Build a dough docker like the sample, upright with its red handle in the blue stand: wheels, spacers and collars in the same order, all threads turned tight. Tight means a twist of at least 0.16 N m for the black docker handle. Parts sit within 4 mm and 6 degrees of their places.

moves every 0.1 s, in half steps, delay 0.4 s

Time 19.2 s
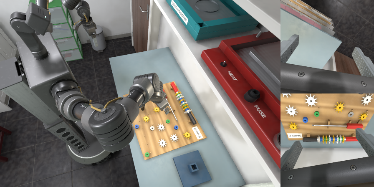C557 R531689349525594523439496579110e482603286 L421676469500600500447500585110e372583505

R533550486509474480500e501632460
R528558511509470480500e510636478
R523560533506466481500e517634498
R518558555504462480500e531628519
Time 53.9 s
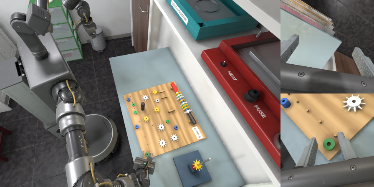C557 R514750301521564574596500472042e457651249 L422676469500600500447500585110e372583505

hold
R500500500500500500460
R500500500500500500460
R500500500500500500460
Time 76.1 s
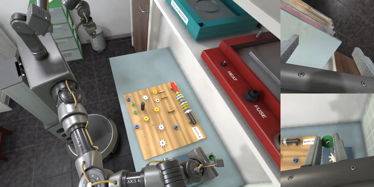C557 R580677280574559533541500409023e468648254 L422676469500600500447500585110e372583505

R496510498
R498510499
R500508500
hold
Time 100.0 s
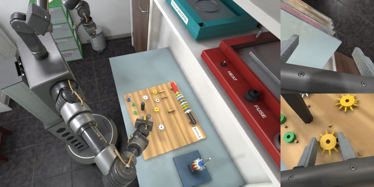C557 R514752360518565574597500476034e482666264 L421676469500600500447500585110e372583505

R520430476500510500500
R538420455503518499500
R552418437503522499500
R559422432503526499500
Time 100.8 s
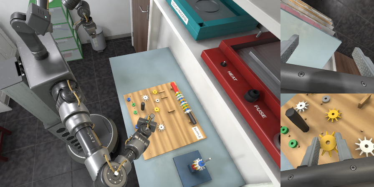C557 R520735352526564573594500466032e473657257 L421676469500600500447500585110e372583505

R561426429503528499500
R561426429503528499500
R564426428501526498500
R562428427501526498500e487500495
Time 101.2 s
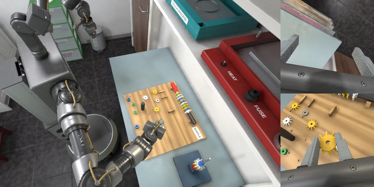C557 R535718335542563566584500446032e461650251 L421676469500600500447500585110e372583505

R562426427501528498500
R561426429501528498500
R561426426501528498500
R560426428501528498500
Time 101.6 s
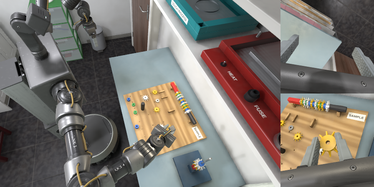C557 R548702320555561557572500431032e456647249 L421676469500600500447500585110e372583505

R562426427501528498500
R562432427501526498500
R561454426501520498500
R561476426501516498500
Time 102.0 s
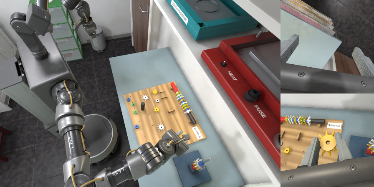C557 R559689307564560548559500420032e457647249 L421676469500600500447500585110e372583505

R552498437
R542510452
R524510472
hold
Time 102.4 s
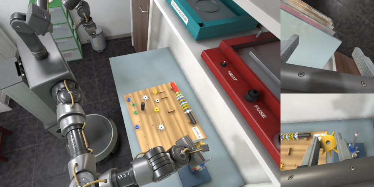C557 R573675289572559536544501410032e464647252 L421676469500600500447500585110e372583505

hold
hold
hold
hold
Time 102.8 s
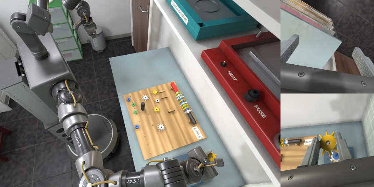C557 R580676281573559534541501409032e468648254 L422676469500600500447500585110e372583505

R502502501
R502502501
R500506500498500499500
R500510500
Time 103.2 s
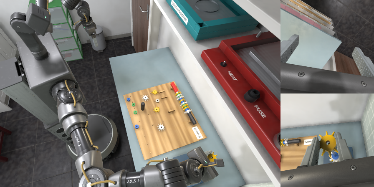C557 R580676281574559534541501409032e468648254 L421676469500600500447500585110e372583505

R498510499
R496510500
R496510500
R496512500
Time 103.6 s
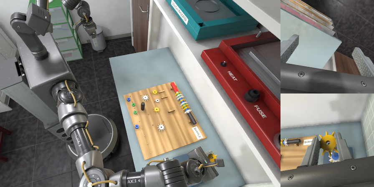C557 R580677281574559534541500409032e468648254 L422676469500600500447500585110e372583505

R498510499
R498510499
R500506500
hold
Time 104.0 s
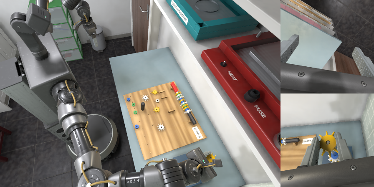C557 R580679280574559533541500409032e467648254 L422676469500600500447500585110e372583505

hold
hold
R500520500498500508500
R502544501494500515500
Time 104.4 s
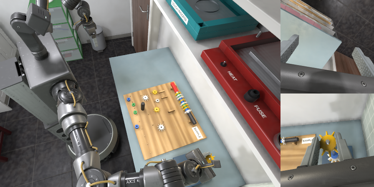C557 R580681280574559533541500409032e466648253 L422676469500600500447500585110e372583505

R505570503493500512500
R505586503
R502590501
R498580499
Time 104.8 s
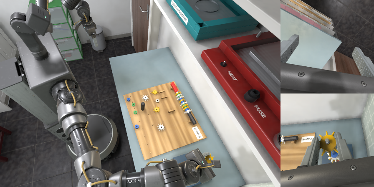C557 R580686280571563532541500409032e469649255 L421676469500600500447500585110e372583505

R498556499
R500534500500500500517
R500516500
hold
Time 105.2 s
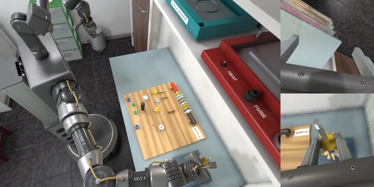C557 R580701281569565531541500409032e470650255 L422676469500600500447500585110e372583505

hold
R498496499
R488486496
R473474492e474488486
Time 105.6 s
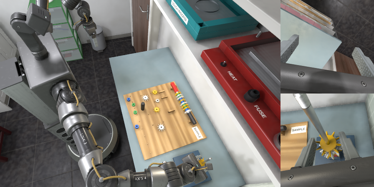C557 R580708281569565531541500409049e470651255 L422676469500600500447500585110e372583505

R444476490500496500500e446478473
R420488497500492500493e429470468
R412510525500482500500e435474474
R416530555502470501500e455486482
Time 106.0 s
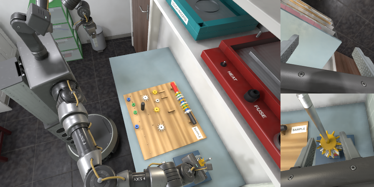C557 R579706280569565531541500409049e469650255 L422676469500600500447500585110e372583505

R423544572502462501500e472494489
R428546575500462500500e481498492
R425548575500462500500
R423544572502464501500
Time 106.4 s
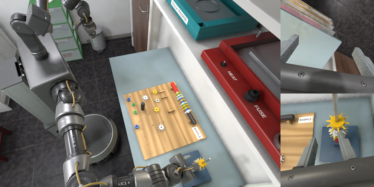C557 R561707284565565539552500415042e455645249 L421676469500600500447500585110e372583505

R420544573502462501500
R423542572501462498500
R422546574500462500500
R423546572502464501500
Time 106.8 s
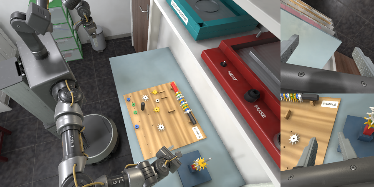C557 R548715298554565553570500429042e453644248 L422676469500600500447500585110e373582505

R423544572502464501500
R421544571500464500500e521518507
R421544571500462500500
R422544569500462500500
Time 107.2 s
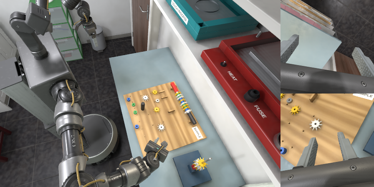C557 R532724313538565566586500450042e453644248 L421676469500600500447500585110e373582505

R423542567500464500500
R423544567500464500500
R427540563502466501500
R437534553499472502500
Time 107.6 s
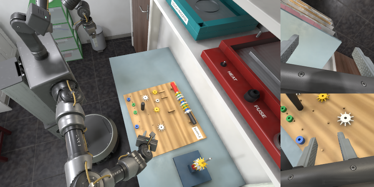C557 R513735329518564574597500477042e460648250 L421676469500600500447500585110e372583505

R463520530500482500500
R485508510
hold
hold
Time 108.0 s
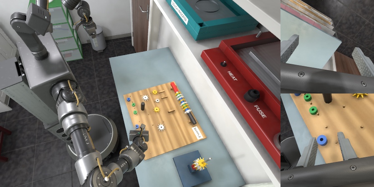C557 R500742341501564577600500498042e466652253 L422676469500600500447500585110e372583505

hold
R500510504
R500522509
R501530512
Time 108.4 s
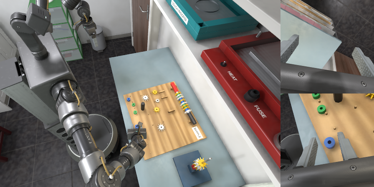C557 R497744344497564577600500504042e469655255 L421676469500600500447500585110e372583505

R500530509
R500526504
R499520502
R500512500
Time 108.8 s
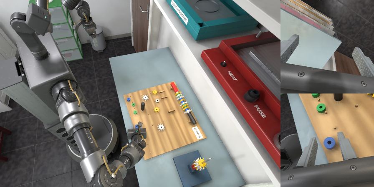C557 R497748345497564577600500504042e472657256 L421676469500600500447500585110e372583505

hold
hold
R500500500499500502460
R500500500499500502460
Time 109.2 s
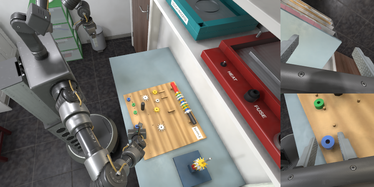C557 R497752346497564577600500504042e474659258 L422676469500600500447500585110e372583505

R499500502500500500460
R497500501500500500463
hold
hold
R500496500
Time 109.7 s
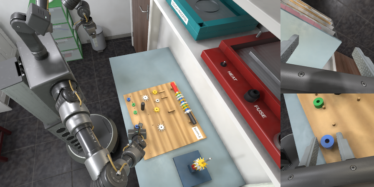C557 R497752346497564577600500504025e474660258 L422676469500600500447500585110e372583505

R501476498
R506452497500504500500
R527430483501512498500
R549418465501522498500e445460471
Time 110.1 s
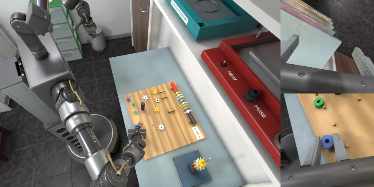C557 R497752346497564577600501504025e474659258 L421676469500600500447500585110e372583505

R565420451501530498500
R574424447503534499500
R578426444503534499500
R578428444503534499500
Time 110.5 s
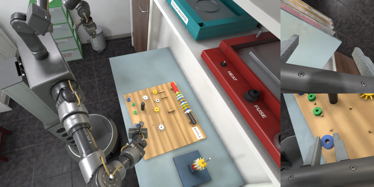C557 R501742343502564577600500498025e470655255 L422677469500600500447500585110e372583505

R579426443503536499500
R579426443501536498500e464488487
R577426442502536496500
R578426440502536496500
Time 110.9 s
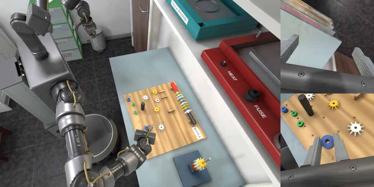C557 R516726332520563575597500474025e458647250 L421676469500600500447500585110e372583505

R578428440503536499500
R580426441503536499500
R577426442501536498500
R575426441501536498500
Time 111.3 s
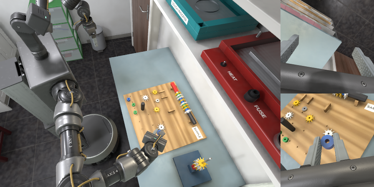C557 R534709318542562567585499448025e450643247 L421676469500600500447500585110e372583505

R575426441501536498500
R575426441501536498500e523502508
R576426439501536498500e533508511
R577430437501534498500
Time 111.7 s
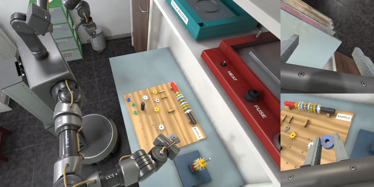C557 R550693305558560555569500428025e450641247 L421676469500600500447500585110e372583505

R577452437501528498500
R575478441500520500500
R565500451
R550510461
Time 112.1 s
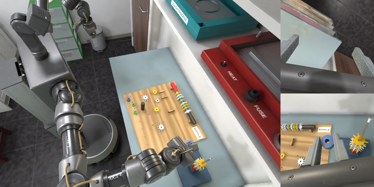C557 R566678292570559540549500413025e456642250 L421676469500600500447500585110e372583505

R528510477
R509504491
hold
hold
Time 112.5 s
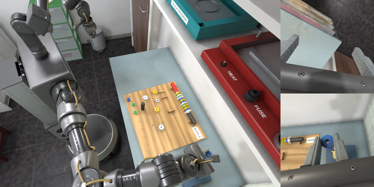C557 R579676282573559534541501409025e467645254 L422676469500600500447500585110e372583505

hold
R502502501
R500504500
R500506500
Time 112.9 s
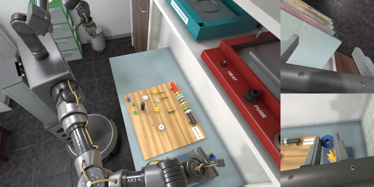C557 R580676281573559533541500409025e468646254 L421676469500600500447500585110e372583505

R497508501501500498500
R497510501
R496510498
R496510498
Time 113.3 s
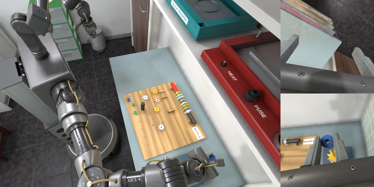C557 R580677281573559533541500409025e468646254 L422676469500600500447500585110e372583505

R498510499
R497510501
R497512501
R500508500
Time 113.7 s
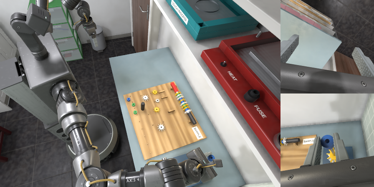C557 R580679280574559534541500409025e466646254 L422676469500600500447500585110e372583505

R500504500
hold
hold
hold
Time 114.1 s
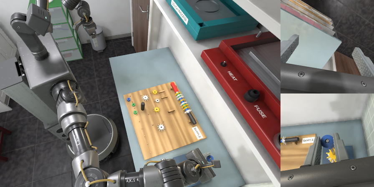C557 R579682280574559534541500409025e465645253 L421676469500600500447500585110e372583505

hold
R500518500496500507500
R502540501493500512500
R504566502494500511500
R504578500496502507500
R504580500
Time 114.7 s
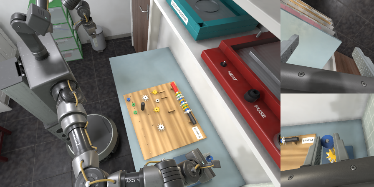C557 R579682280574559534541500409025e465645253 L421676469500600500447500585110e372583505

R502570501500500500500
R500550500
R498532499500500500518
R498514499
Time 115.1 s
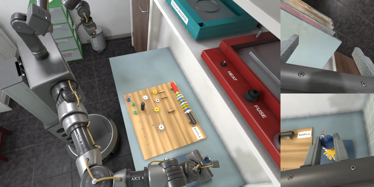C557 R580694281569565531541500409025e469648255 L422677470500600500447500585110e372583505

hold
hold
hold
hold
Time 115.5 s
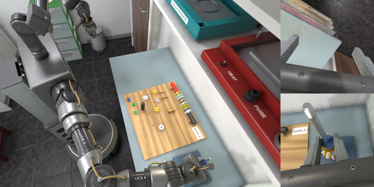C557 R580705281569565531541500409025e470649255 L422676469500600500447500585110e372583505

R497496501
R487484495
R469474490
R436478488e442466473
R414490495500500500506
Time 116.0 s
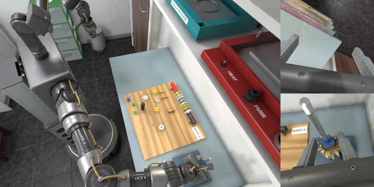C557 R580706280569565531541500409043e470649255 L421676469500600500447500585110e372583505

R420520530
R442546569
R460560592
R465564595500500500500
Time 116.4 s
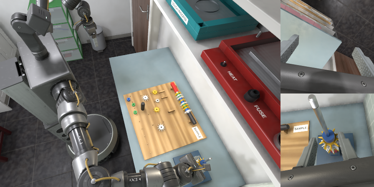C557 R574702279569565531541500409043e463645252 L422676469500600500447500585110e372583505

R461562593
R458560591
R457558593501500498500
R459560594
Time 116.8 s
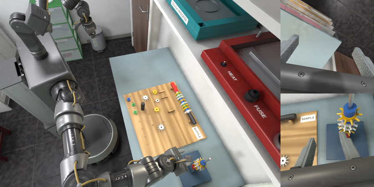C557 R560711293569565531541500409049e457643250 L421676469500600500447500585110e372583505

R461560593
R464560592500502500500
R461562593
R460560590
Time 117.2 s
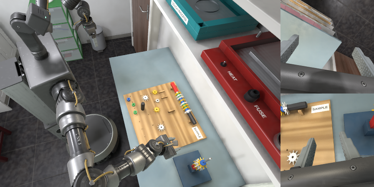C557 R551724312570564531540500408049e464648253 L421676469500600500447500585110e372583505

R463554582
R468546571
R480528546
hold
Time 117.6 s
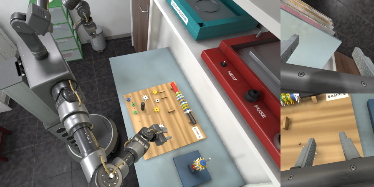C557 R544736331570564530539500408049e476659259 L422676469500600500447500585110e372583505

R500500500
hold
hold
R507518504
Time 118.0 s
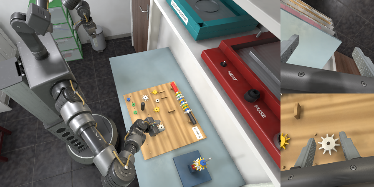C557 R538744343570565530539500408049e481666264 L422676470500600500447500585110e372583505

R512534507
R509540505
R504532500
R500518500
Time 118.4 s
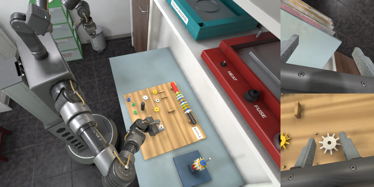C557 R538744343570564530539500408049e481666264 L421676469500600500447500585110e372583505

hold
R500500500
R500500500500500500460
R500500500502500501460
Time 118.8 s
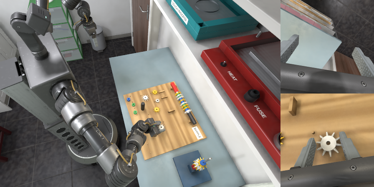C557 R540751344570564530539500408049e484671266 L422676469500600500447500585110e372583505

R500500500500500500460
R500500500500500500460
R500500500500500500468
hold
